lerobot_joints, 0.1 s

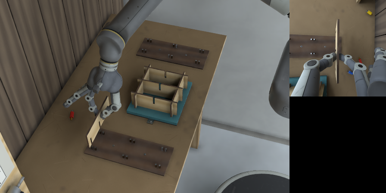R joints 8 63 28 85 -16 32 -2, 685 223 995, 8 37 -92, 99 6 11, 0, tips 0 -14 175, 30 114 166, 0 9 177, -30 114 166. Torso joints 994. Base. Camera 131 965 2083, 30 -59 -74, -91 -42 -3
{"j1.pos": 8.0, "j2.pos": 63.2, "j3.pos": 28.2, "j4.pos": 85.3, "j5.pos": -15.7, "j6.pos": 32.5, "j7.pos": -2.5, "grip.pos": 0, "thumb_x.pos": 0.0, "thumb_y.pos": -13.6, "thumb_z.pos": 174.8, "index_x.pos": 30.3, "index_y.pos": 113.8, "index_z.pos": 165.9, "middle_x.pos": 0.0, "middle_y.pos": 8.8, "middle_z.pos": 177.2, "ring_x.pos": -30.3, "ring_y.pos": 113.8, "ring_z.pos": 165.9, "t1.pos": 994.5, "forward.pos": 0.0, "left.pos": 0.0, "turn_left.pos": 0.0}

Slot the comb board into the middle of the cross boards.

{"j1.pos": 14.1, "j2.pos": 58.7, "j3.pos": 30.1, "j4.pos": 91.7, "j5.pos": -16.1, "j6.pos": 32.8, "j7.pos": -4.9, "grip.pos": 0, "thumb_x.pos": 0.0, "thumb_y.pos": 9.8, "thumb_z.pos": 162.6, "index_x.pos": 30.3, "index_y.pos": 105.8, "index_z.pos": 170.9, "middle_x.pos": 0.0, "middle_y.pos": -26.4, "middle_z.pos": 155.0, "ring_x.pos": -30.3, "ring_y.pos": 105.8, "ring_z.pos": 170.9, "t1.pos": 995.7, "forward.pos": 0.1, "left.pos": 0.0, "turn_left.pos": 0.0}
